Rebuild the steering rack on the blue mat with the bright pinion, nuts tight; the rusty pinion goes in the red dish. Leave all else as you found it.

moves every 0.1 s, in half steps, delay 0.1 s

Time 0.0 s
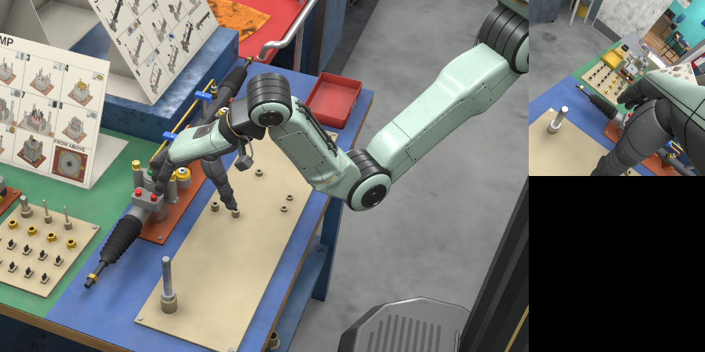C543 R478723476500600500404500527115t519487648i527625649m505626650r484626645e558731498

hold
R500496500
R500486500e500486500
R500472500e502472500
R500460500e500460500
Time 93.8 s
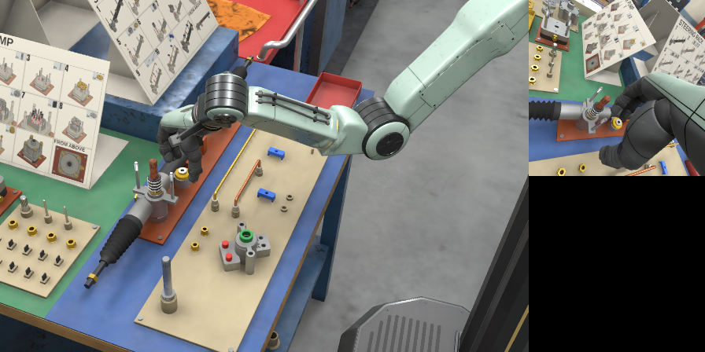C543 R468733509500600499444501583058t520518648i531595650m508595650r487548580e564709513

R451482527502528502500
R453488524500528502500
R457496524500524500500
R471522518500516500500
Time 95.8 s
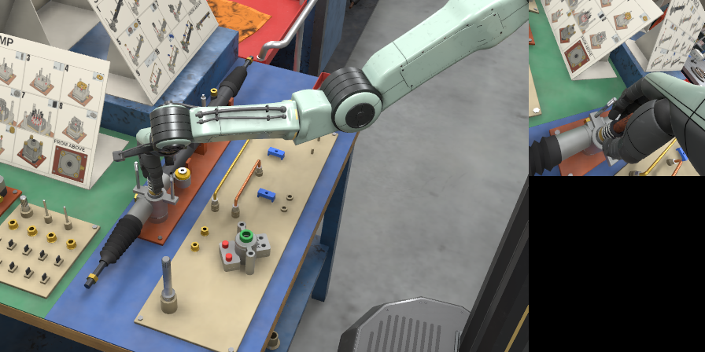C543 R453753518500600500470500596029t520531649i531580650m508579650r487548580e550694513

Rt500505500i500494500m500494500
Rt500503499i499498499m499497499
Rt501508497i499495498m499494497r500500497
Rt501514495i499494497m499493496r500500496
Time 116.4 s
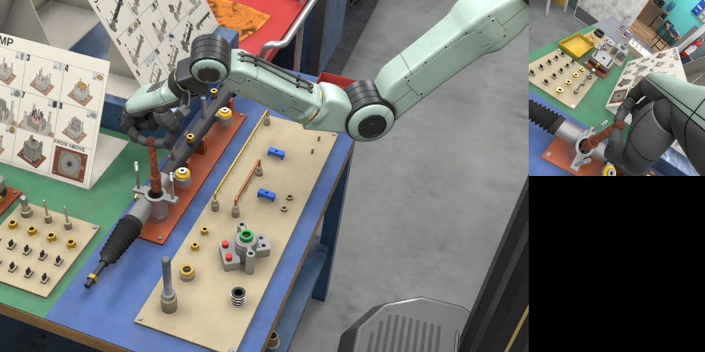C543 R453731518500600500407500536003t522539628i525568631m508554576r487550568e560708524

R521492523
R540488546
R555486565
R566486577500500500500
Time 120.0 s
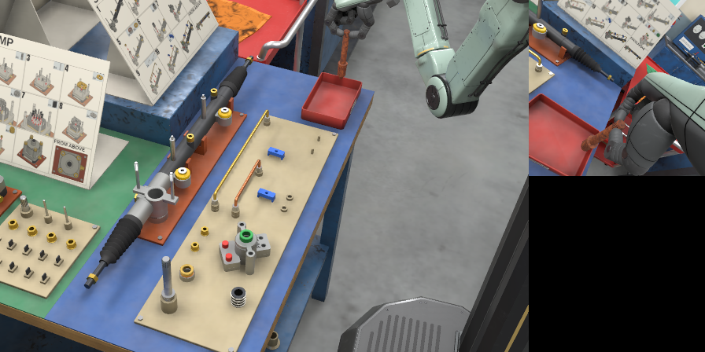C543 R566740646498600502406498535003t522539628i525568631m508554576r487552568e619729570

R500498500
R500502500
R500522502498500498500
R498544504496500496500
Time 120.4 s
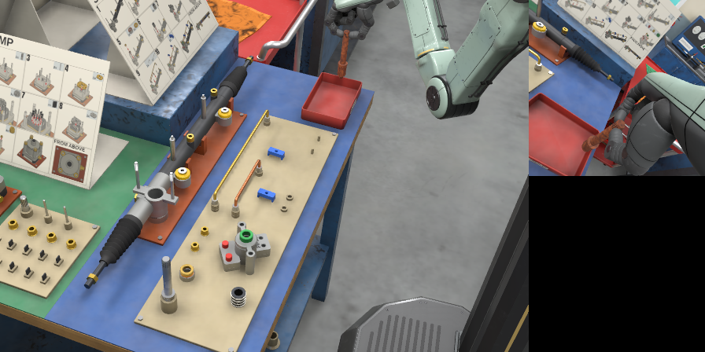C543 R566741647498600502406497535003t522539628i525568631m508554576r487552568e619729569

R498550502
R496542492
R488526463
R479512437
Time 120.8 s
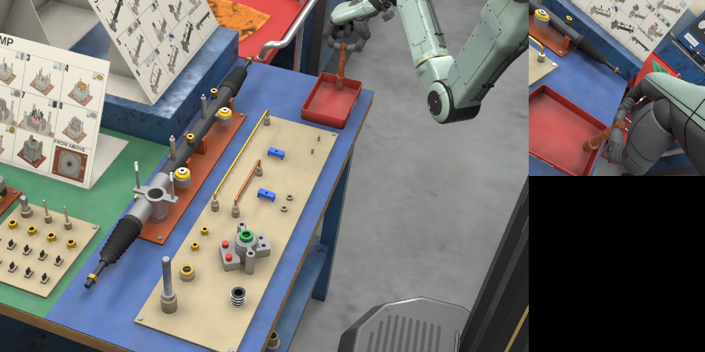C543 R565752646500600500406500535003t522539628i525568631m508554576r487552568e619730566

R474518425
R474528425
R474542429
R477552435
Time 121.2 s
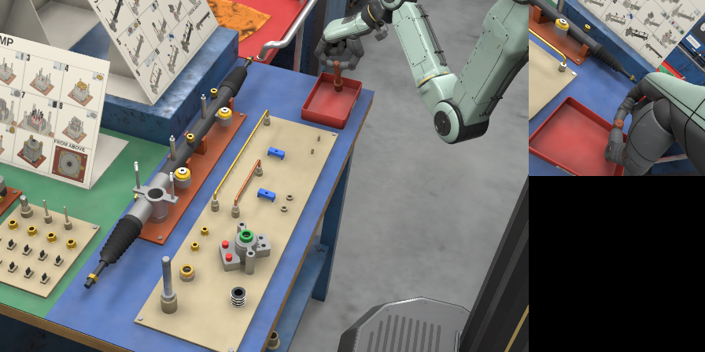C543 R559756630500600501406500535003t522539628i525569631m508554576r487552568e621734554

R481560443498500500500
R484566453
R486572463
R489574473
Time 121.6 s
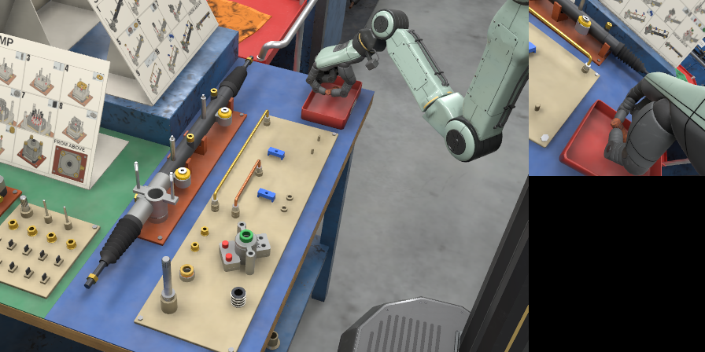C543 R555769618500600500406500535003t523539628i525568631m508554576r487552568e626736541

R493564482
R498546492
R500524498
hold
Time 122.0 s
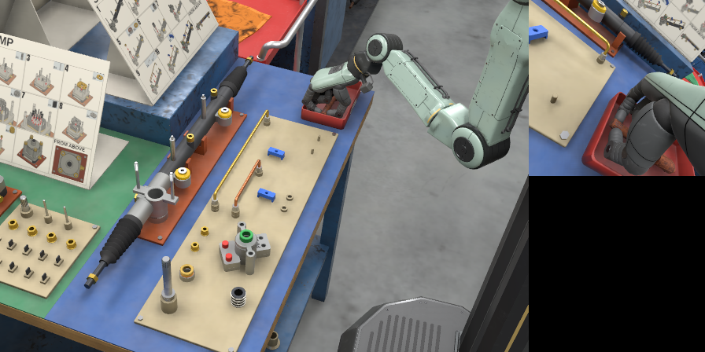C543 R554782614500600500406500535003t523539628i525568631m508554576r487552568e629736536

hold
hold
R500502500t501504499i500495498
Rt500501500i500499500
Rt500499500i500501500
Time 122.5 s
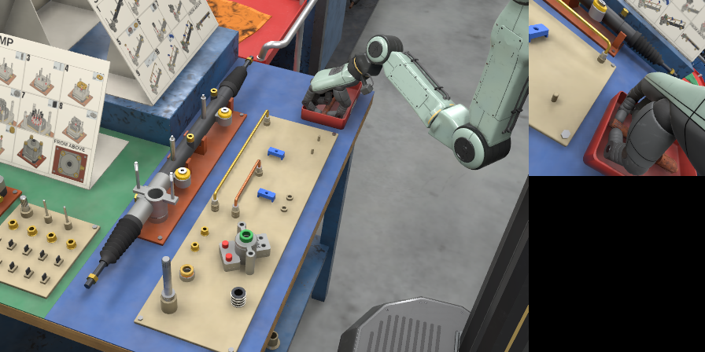C543 R554782614500600501406500535003t523539629i525568631m508554576r487552568e629736536

hold
Rt500499499i500501499
Ri500502499
Rt500495500i500506500m500500501r500500501
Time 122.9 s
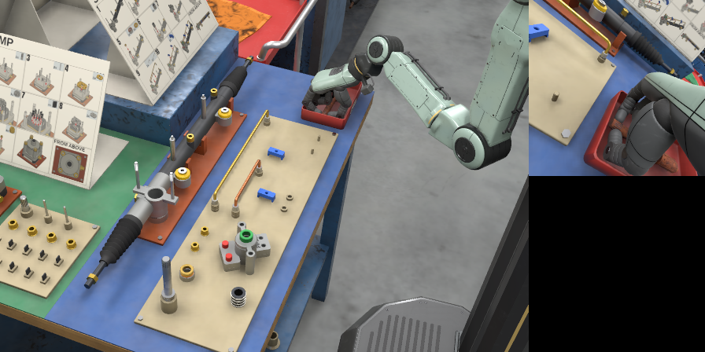C543 R554782614500600500406499535006t523537629i525569631m508554576r487552568e629736535

Rt500492501i499512500m500499506r500498505
Rt499494500i498513500m500498509r500497508
R498496500t499493501i497514501m500498509r500497508
R498470500i497514502m500500507r500499506
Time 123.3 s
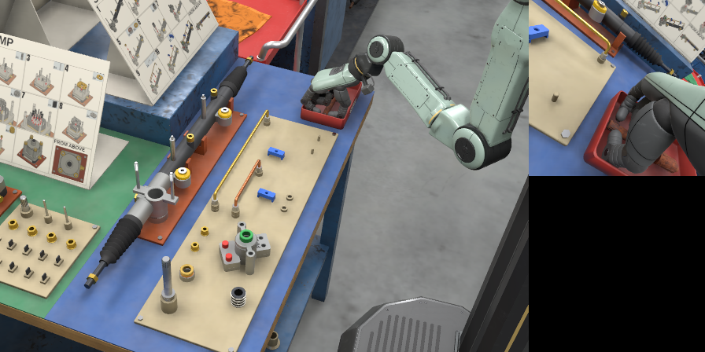C543 R554782614499600501406499535008t523536627i524574628m508552583r487549574e629736535

R496440498t499492502m500501505r500500504
R489422483t500499501i500500501r500500503
R480418463t500502499i500496499r500500501
R467438436t501506498i501492498m500500497r500500498
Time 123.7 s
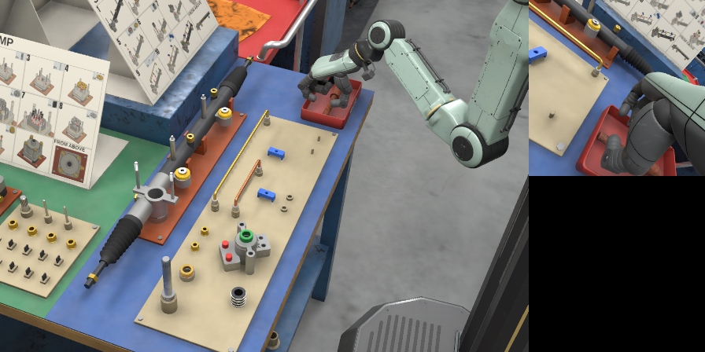C543 R552768612500600501406499535019t522530629i522584631m508553589r487549579e628736537

R453464414t500502500i500499500m500500501r500500501
R449480403498498498500r500500501
R447486403498496500500t500501500i500499500m500500501r500500501
R447488403t500498500i500499500m500500501r500500501
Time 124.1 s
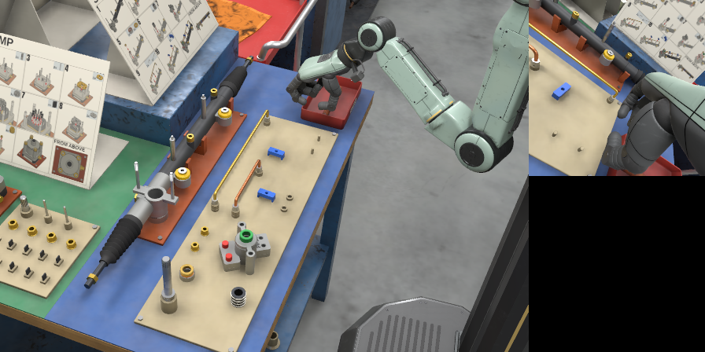C543 R542760593501600501406501535015t522533629i523581630m508553589r487549579e630736534

R449488403t500499500
R449486403t500503499i500497499m500500499r500500499
R447488403498498500500t500501500i500499500m499500500r500500499
R447488405t500502500i500498500m500500499
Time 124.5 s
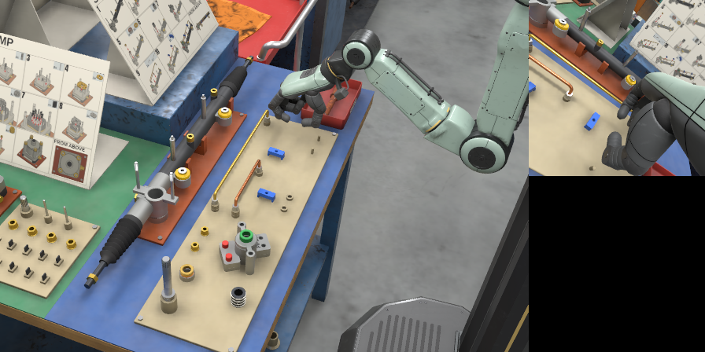C543 R530757572501600501406500534013t522534628i523579630m508552589r487549579e632736534

R447486405498498502500t500499501i500501501m500500501r500500501
R447486405498496502500
R449486403
R449486403
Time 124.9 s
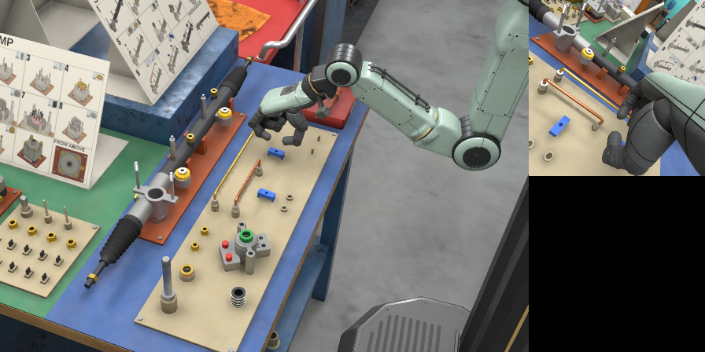C543 R518755551500600501405500532013t522534629i523579630m508552589r487549580e626736535

R447486405
R447486405498498500500
R447486405
R449486405500498500500
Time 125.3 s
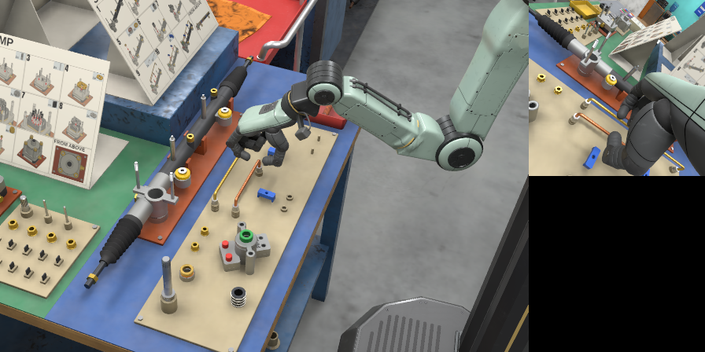C543 R506752530500600501405500532013t522534629i523579630m508552590r487549580e614735533

R449486405
R449486403498498500500
R447486403498496502500
R447486405
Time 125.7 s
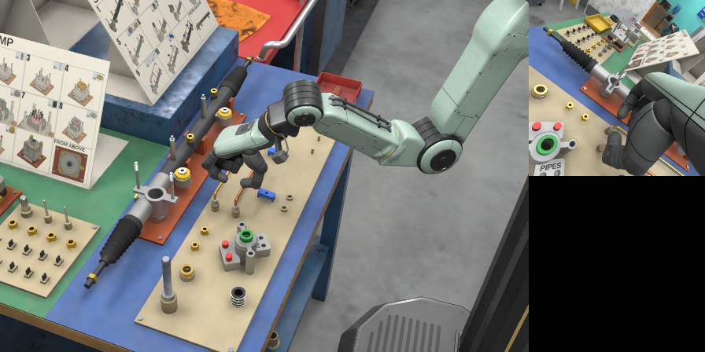C543 R495749508501600501405500531013t522534629i523579630m508552590r487549580e599731526

R449486407
R449486405498498500500
R449486405
R449486405
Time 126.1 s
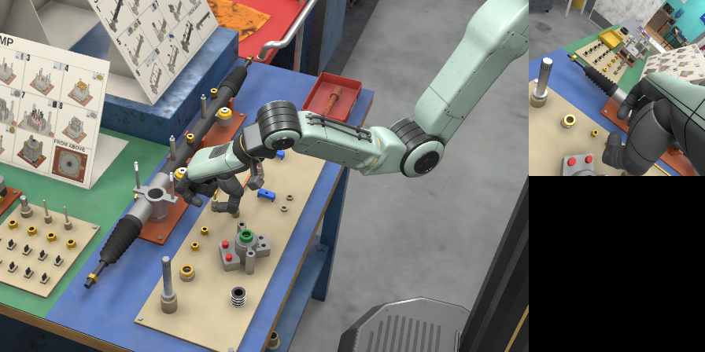C543 R483746487501600501404500529013t522534629i523579630m508552590r487549580e586724516

R447486405500498502500
R447486405
R451490406498498500500
R458500422
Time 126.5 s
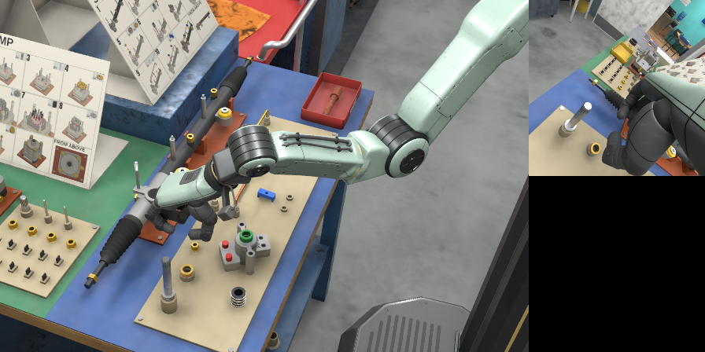C543 R471743466501600501404500528013t522534629i523579630m508552590r487549580e574713504

R469508446498498502500
R485508473
hold
hold
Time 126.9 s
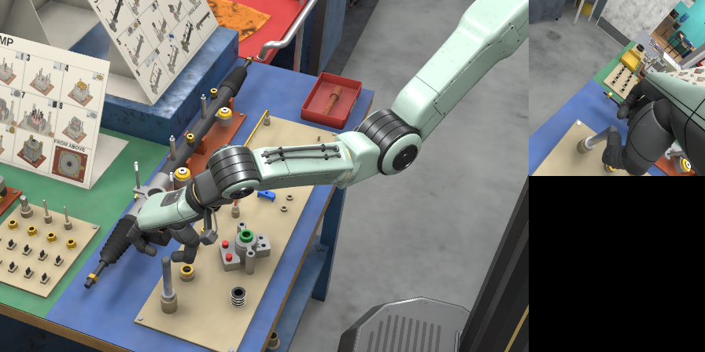C543 R466744456501600501404500527013t522534629i523579630m508552590r487549580e567705496

hold
hold
R498502502
hold
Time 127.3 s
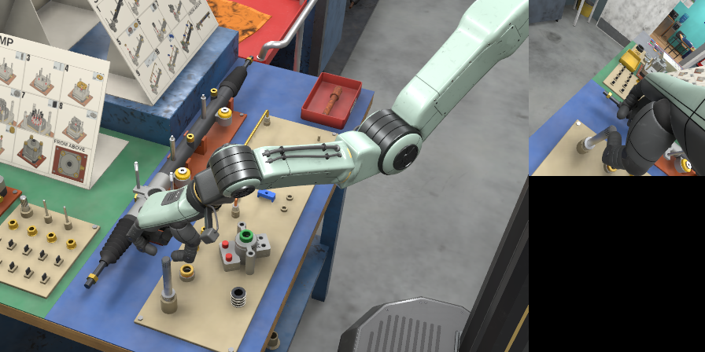C543 R466744456500600500404500527013t522534629i523579630m508552590r487549580e567705496

hold
hold
R500516500
R500530500
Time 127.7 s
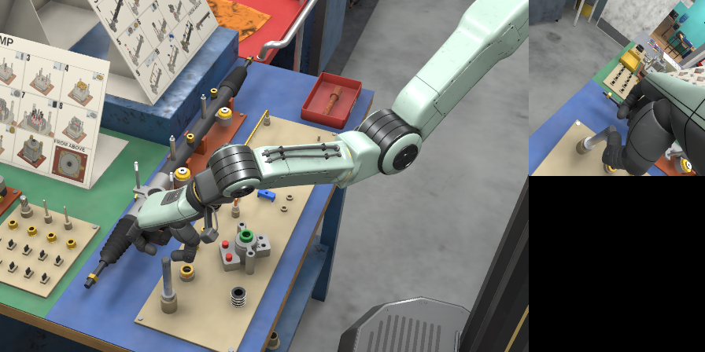C543 R465744456500600500404500527013t522534629i523579630m508552590r487549580e567705497

R500532500
R500526500
R502516502
hold
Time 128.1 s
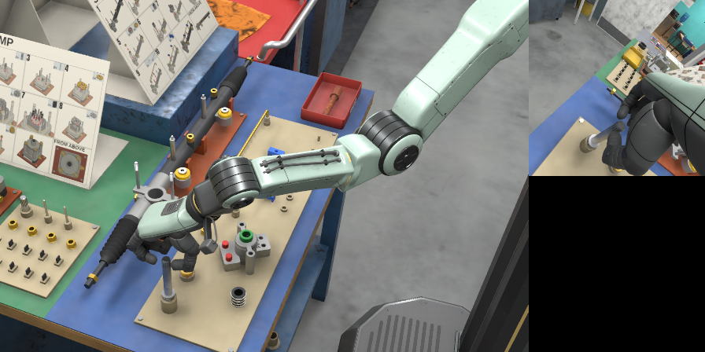C543 R465751456500600500404500527013t522534629i523579630m508552590r487549580e568706497

hold
hold
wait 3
R500498498
hold
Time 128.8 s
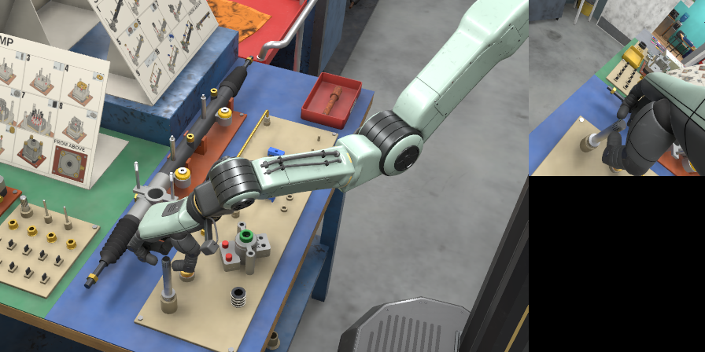C543 R466751456500600500404500527013t522534629i523579630m508552590r487549580e568706497

hold
hold
Rt500504500i500497500
Rt500505500i500495500
hold
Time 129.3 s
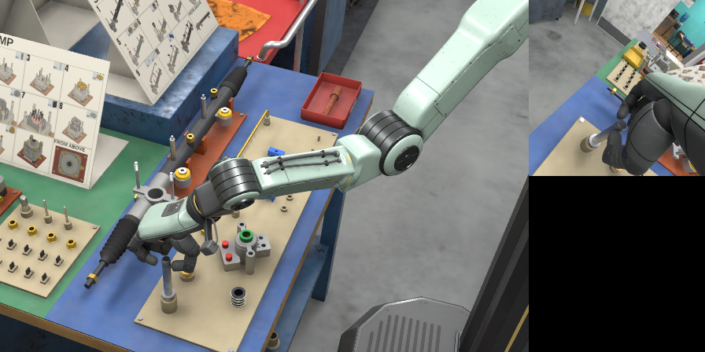C543 R465751456500600500404500527011t522535629i523578630m508552590r487549580e568706497

Ri501495500
Ri501495500
Rt500501500i501495500
Rt500502500i501495500
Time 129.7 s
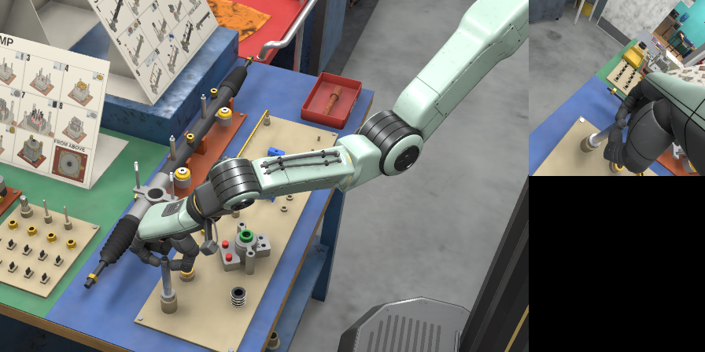C543 R465751456500600500404500527005t522539629i524572631m508552590r487549580e568706497

Rt500499499i500499499
Rt500503498i500497498m500500498r500500498
Rt501506496i501494496m500500496r500500496
R500488500t501508496i501493496
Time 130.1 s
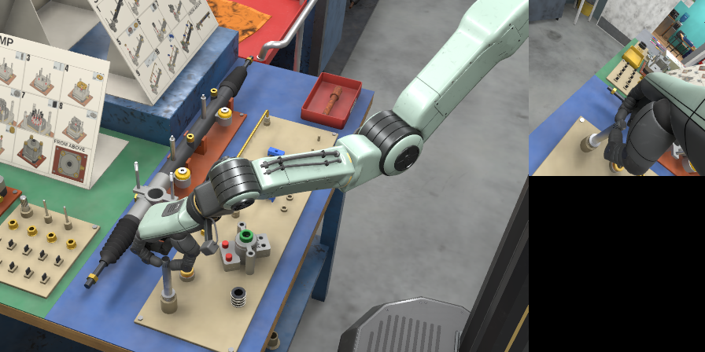C543 R465751456500600500404500527004t522539628i524570630m508552589r487549579e568706497

R500464500t501509497i501492497m500500496r500500496
R500448500m500500496r500500497
R502446500m500500496r500500497
R502462502i502491496m500500496r500501497
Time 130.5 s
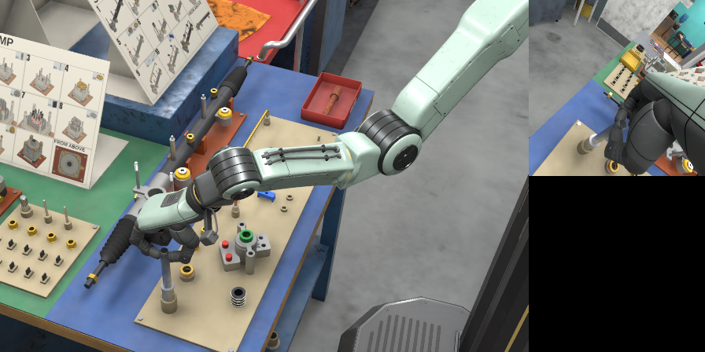C543 R465744456500600500404500527002t523540629i524570631m508553583r487549574e568705497

R500482500t501508496m500500496r500501497
hold
Rm500500497r500501497
hold
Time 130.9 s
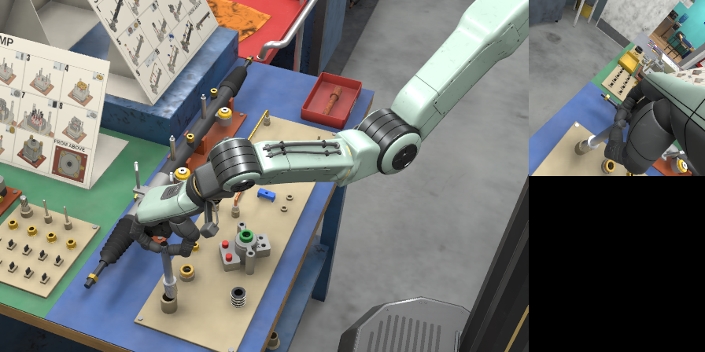C543 R465741456500600500404500527002t522540629i525569631m508553579r487550571e567705496

R497494516m500501497r500501497
R492488542500502500500
R486484571500504502500
R481482591500504502500
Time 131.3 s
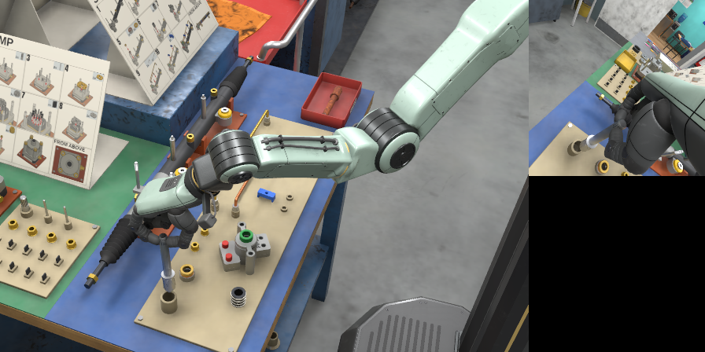C543 R464739462500600500404500528002t522540628i525569631m508554576r487551568e566705498

R479482601500504502500
R479478601502504502500
R481480601502504500500
R479480599502504502500
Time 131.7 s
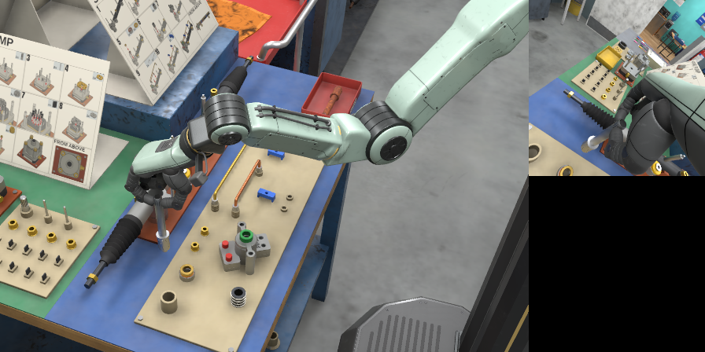C543 R460735484498600501405498531002t522540628i525569631m508554576r487551568e566709508

R479480599502504502500
R479478601500504502500
R479480597500504502500
R481482589502504502500
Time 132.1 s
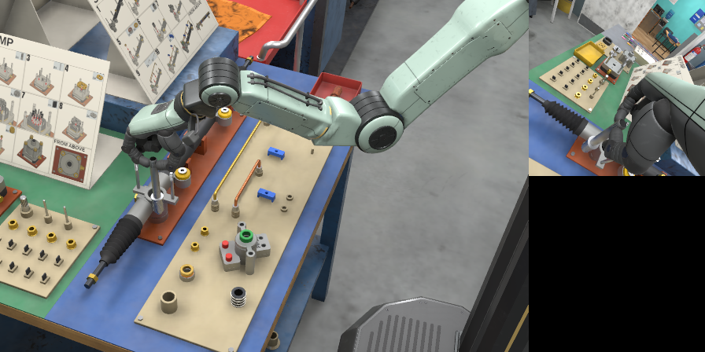C543 R455731506497600501406497534002t522540628i525569631m508554576r487551568e564710517

R485490567
R492502538
R499508514
hold
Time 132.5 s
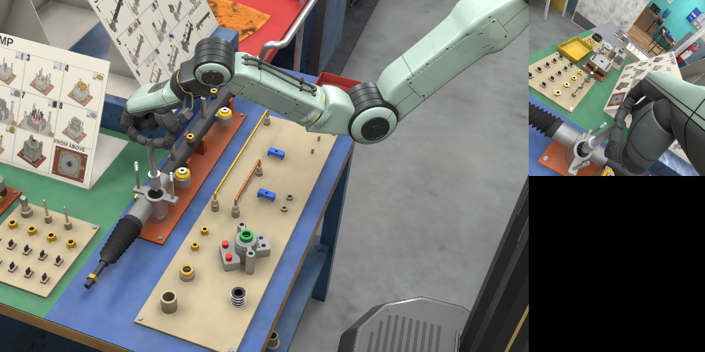C543 R453731519496600502406496535002t522540628i525569631m508554576r487551568e562710524

R502498500
R500498500500502500500
hold
hold
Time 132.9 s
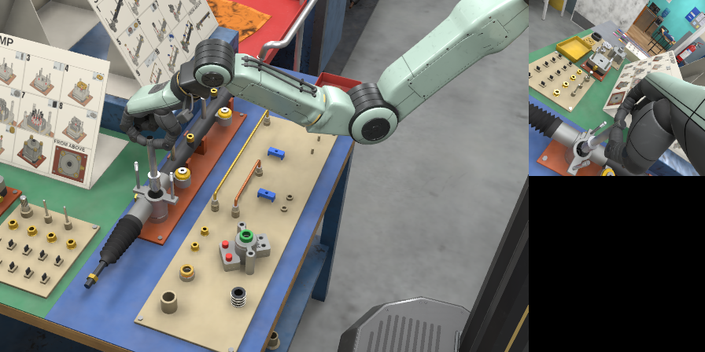C543 R453731519496600502407496536002t522540628i525569631m508554576r487551568e562710524

R500520502
R500544502
R500552502
R500544502500500502500
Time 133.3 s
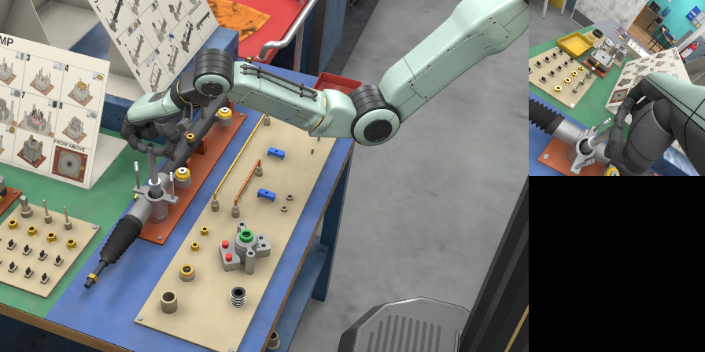C543 R453738519497600502407496536002t522540628i525569631m508554576r487551568e563711524

R500534502
R502526500
R504516496502500504500
R508512496
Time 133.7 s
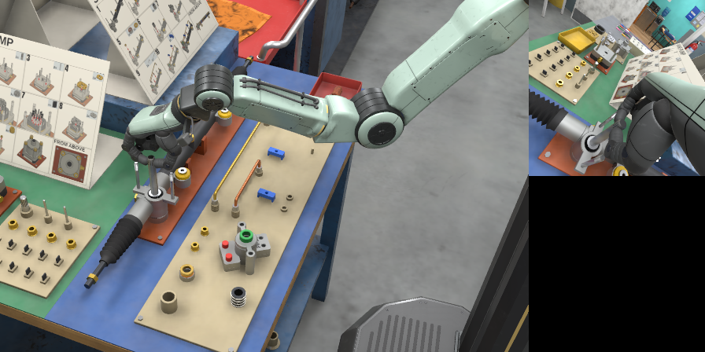C543 R452745519496600503407495536002t522540628i525569631m508554576r487551568e566713525

R506504496502500504500
hold
hold
hold
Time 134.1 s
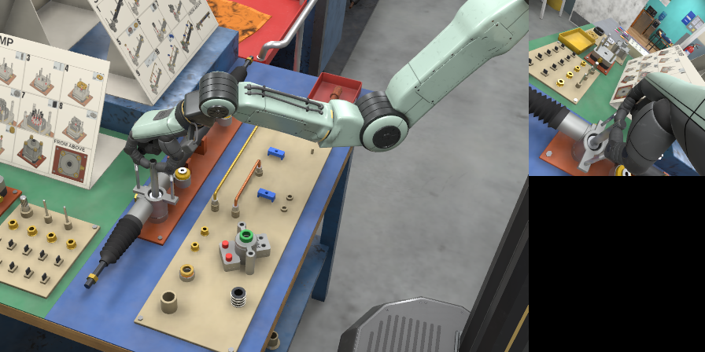C543 R453746518494600504407493536002t522540628i525569631m508554576r487551568e568715524

Rt501508497i501491494r500501500
hold
R500502502t501504499i501495498
Rt500501500i501500500r500499500
R500504500t500499500
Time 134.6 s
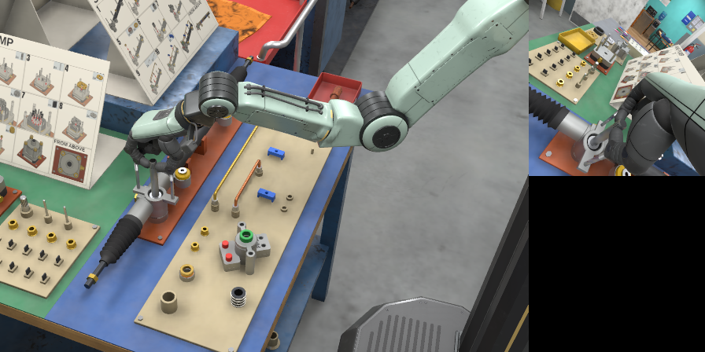C543 R453746519494600504407493536003t523540629i525569631m508554576r487552567e568715524

R500504500i500501500
Rt500499500i500501500
Rt500499500
Rt500494501i499505500m500500501r500500501
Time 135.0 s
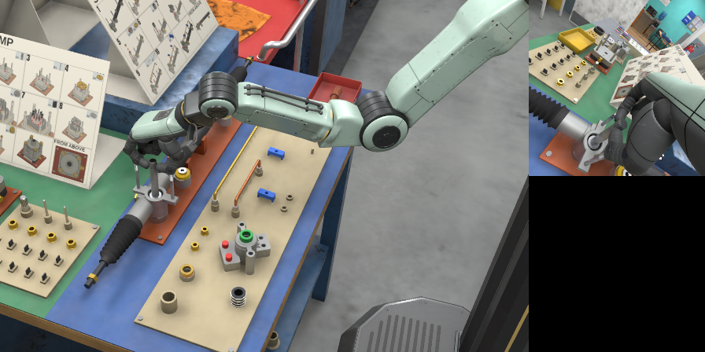C543 R453747519494600504407493536005t522538629i525571631m508554576r487551567e568715524

Rt500490501i498511499m500499506r500499506
Rt500486500i498512499m500498509r500497507
Rt500485499i498510499m500498509r500498508
R502486500t500488499i499505500m500500507r500499506
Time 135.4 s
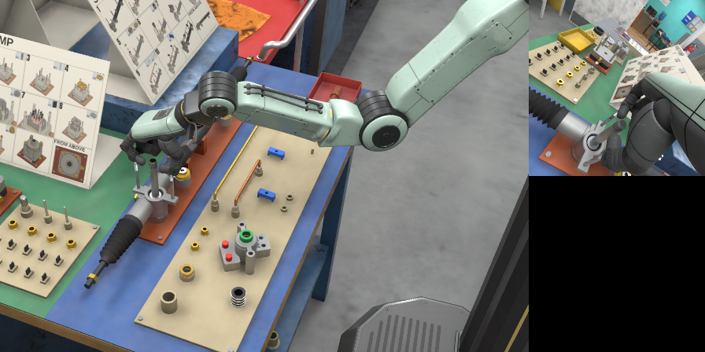C543 R453746519494600504407493536020t522528628i523582630m508552583r487548574e568715524

R502458500t501491500m500501505r500500505
R502442494t501501500
R507450484498502500500t500506501
R518474465494504500500t500508500m500500501
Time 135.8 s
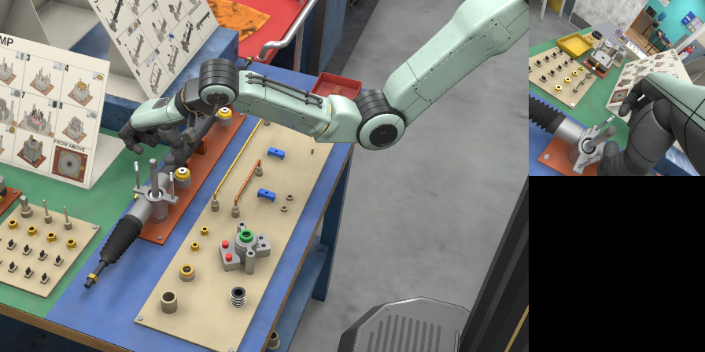C543 R454738518494600504407493536030t523520628i522585630m508552589r487548579e566713524

R529502440490506501500t499506500
R536528426488508501500
R536546424488508501500
R534560428488508501500
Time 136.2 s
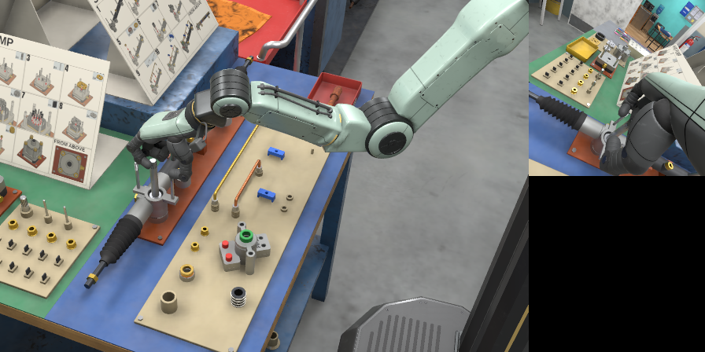C543 R460740504493600497409495541023t522527628i522585630m508552589r487548579e570715520

R531570436490508501500
R529578442490506503500
R529582444490506503500
R529580444490506501500
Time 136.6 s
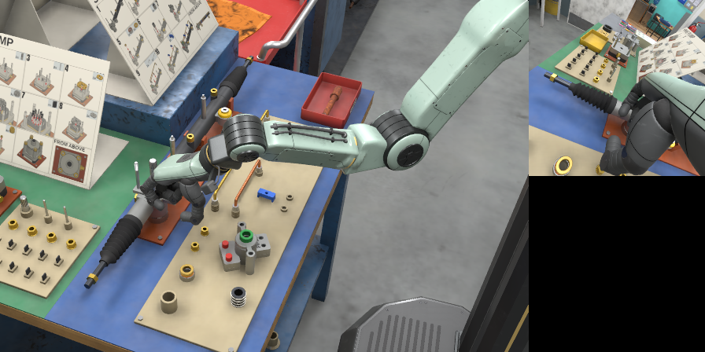C543 R466756490491599489411497546023t522527628i522585630m508552589r487548579e578720516

R527580445490506501500
R523572451492506502500
R520558461492504502500
R513536475494502500500
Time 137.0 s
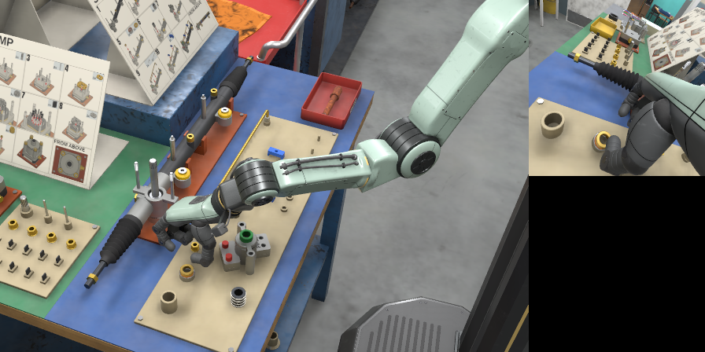C543 R472772478490598484414499551023t522527628i522585630m508552589r487548579e583722513

R505514490
hold
hold
R500522502
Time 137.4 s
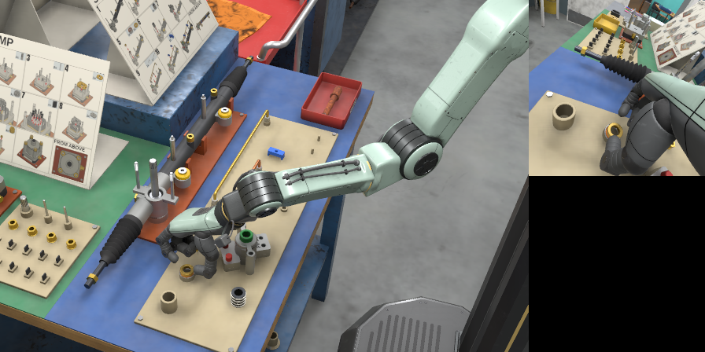C543 R473775476490598482414500551023t522527628i522585630m508552589r487548579e584723513

R500542504
R500532504
hold
hold
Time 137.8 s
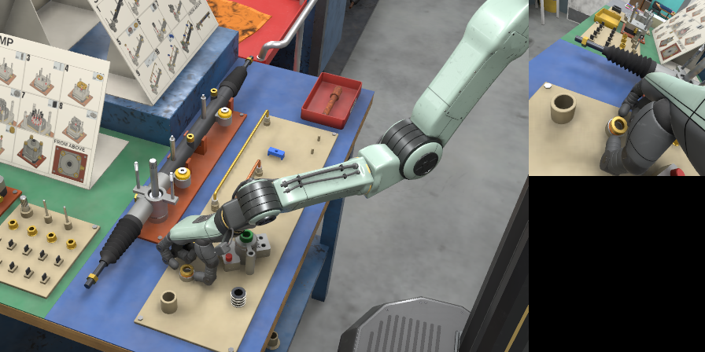C543 R473781476490598482414500551023t522527628i522585630m508552589r487548579e584723513

hold
Rt500502500i500497500
Rt500505500i501493500
Rt500508500i501490500
Rt500510500i501489500
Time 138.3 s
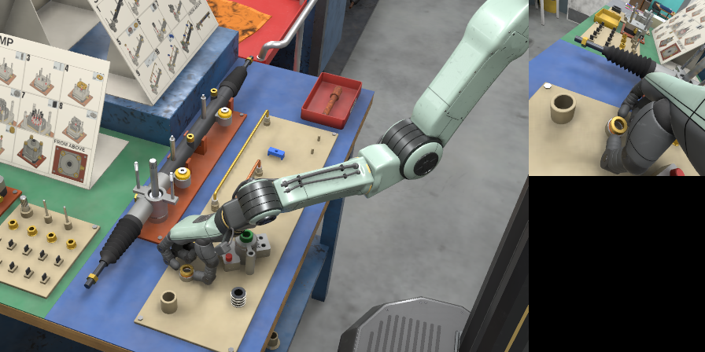C543 R473781476490598482414500551018t522530628i523581630m508552589r487548579e584723513

Rt500505500i500499500
Rt501501498i501496497m500500499r500501499
Rt501506496i502490494m500500496r500500497
Rt502510495i503486493r500500496
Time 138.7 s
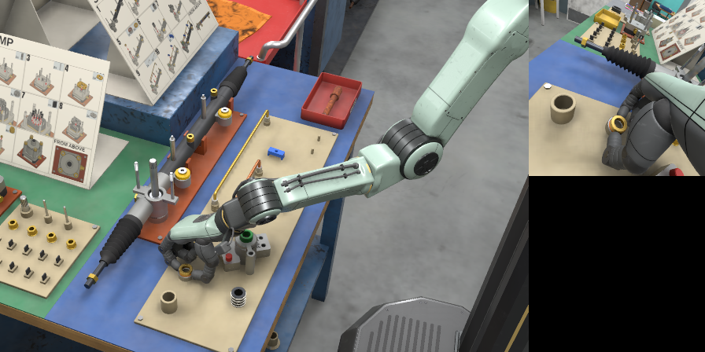C543 R473781476490598482414500551014t522532629i523578630m508552589r487549579e584723513

Rm500500496
Rt501514495i503485494m500500496r500500497
R500488500m500500496r500500497
R500468498m500500496r500500497
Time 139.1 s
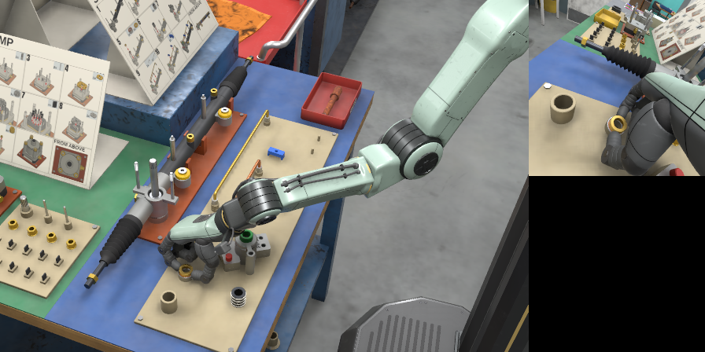C543 R473781476490598482414500551013t523533629i524577630m508553583r487548575e584723513

R500464498m500500496r500501497
R500480500t501514493m500500496r500501497
hold
Rm500501497r500501497
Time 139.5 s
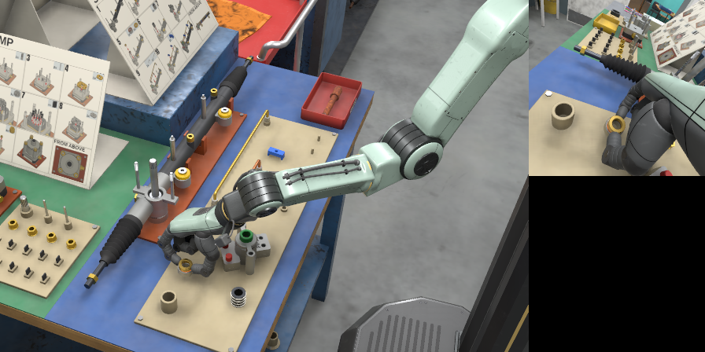C543 R473776476490598482414500551013t523533629i525577631m508553578r487549571e584723513

hold
R498482502500502500500
R496452508500504500500m500501499r500502499
R493432518500510502500
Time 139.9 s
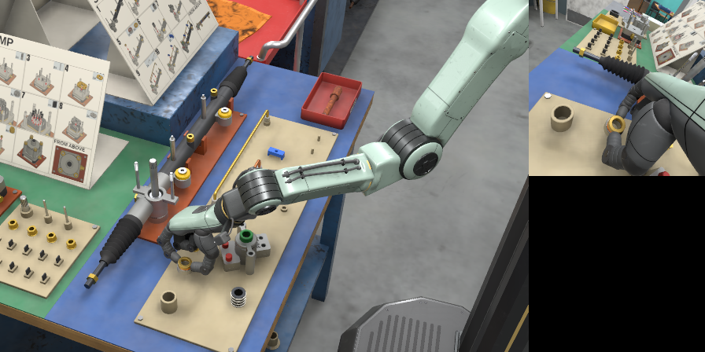C543 R473773477489598482415500552013t523533629i525577631m508554576r487550568e584723513

R488428533500516500500
R480432543502520500500
R476440547502524500500
R477448549500526500500
